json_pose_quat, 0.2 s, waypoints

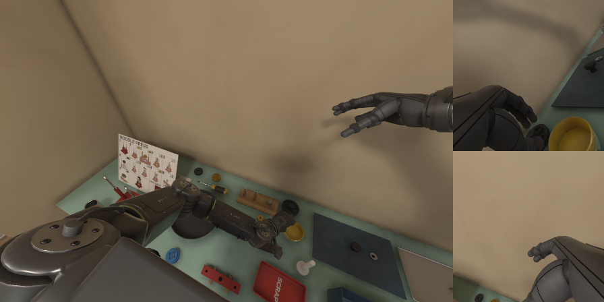R 489 -81 618, -7 74 -67, 100 8 -2, 81, tips 13 -11 103, 20 89 104, 5 90 105, -8 33 56, -18 32 50. L 456 -108 118, 34 -30 -89, -75 49 -45, 19, tips 13 -23 104, 20 -55 105, 5 -55 105, -8 -34 56, -18 -33 50. Base. Camera 129 32 801, 65 30 -70, 41 -91 0
{"right": {"position": [0.489, -0.081, 0.618], "rotation": [0.307, -0.624, -0.667, -0.269], "gripper": 0.081, "thumb": [0.013, -0.011, 0.103], "index": [0.020, 0.089, 0.104], "middle": [0.005, 0.090, 0.105], "ring": [-0.008, 0.033, 0.056], "little": [-0.018, 0.032, 0.050]}, "left": {"position": [0.456, -0.108, 0.118], "rotation": [0.084, -0.457, 0.858, -0.218], "gripper": 0.019, "thumb": [0.013, -0.023, 0.104], "index": [0.020, -0.055, 0.105], "middle": [0.005, -0.055, 0.105], "ring": [-0.008, -0.034, 0.056], "little": [-0.018, -0.033, 0.050]}, "base": [0.000, 0.000, 0.000]}

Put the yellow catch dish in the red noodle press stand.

{"right": {"position": [0.488, -0.081, 0.618], "thumb": [0.013, -0.010, 0.103], "ring": [-0.009, 0.034, 0.055], "little": [-0.018, 0.032, 0.051]}, "left": {"position": [0.453, -0.128, 0.078], "rotation": [0.097, -0.418, 0.880, -0.204], "ring": [-0.009, -0.034, 0.055], "little": [-0.018, -0.033, 0.051]}}
